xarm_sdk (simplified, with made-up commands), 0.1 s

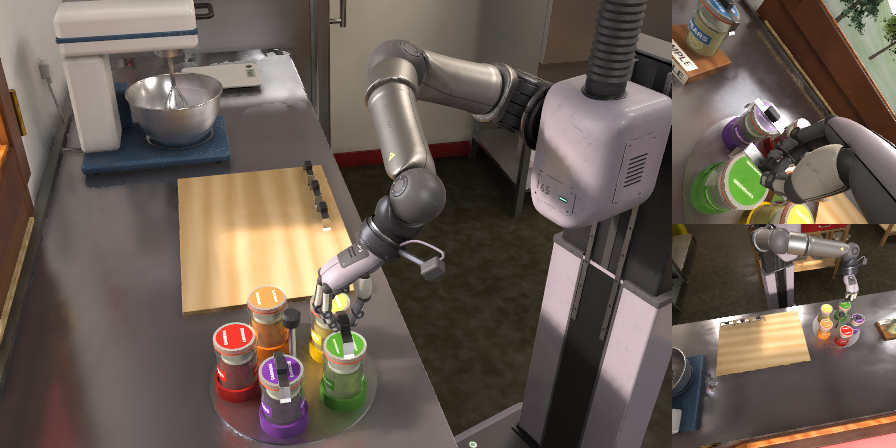R 568 56 1017, 0 0 -100, 94 -34 0, 9, tips 13 28 105, 20 51 105, 6 50 105, -8 36 47. Base. Camera 964 690 1658, -44 -72 -55, -85 52 0
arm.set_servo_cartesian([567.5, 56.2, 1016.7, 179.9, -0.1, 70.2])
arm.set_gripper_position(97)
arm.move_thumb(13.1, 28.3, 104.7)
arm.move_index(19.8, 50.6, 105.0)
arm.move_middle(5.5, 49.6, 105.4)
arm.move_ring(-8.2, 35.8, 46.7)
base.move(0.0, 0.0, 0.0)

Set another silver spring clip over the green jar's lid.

arm.set_servo_cartesian([567.1, 55.4, 1002.9, 180.0, -0.1, 72.2])
arm.set_gripper_position(0)
arm.move_thumb(14.1, 41.7, 100.6)
arm.move_index(18.9, 44.8, 103.1)
arm.move_middle(5.2, 42.4, 102.0)
arm.move_ring(-8.2, 35.9, 46.7)
base.move(0.1, 0.0, 0.0)
